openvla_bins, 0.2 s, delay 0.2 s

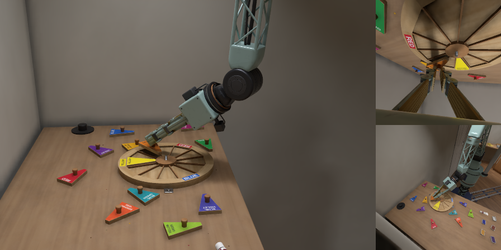R -99 36 1350, -72 44 54, -41 36 -84, 13. Base. Camera 577, 0 -94 -35

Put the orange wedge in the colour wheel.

130 131 128 128 128 128 0 128 128 128
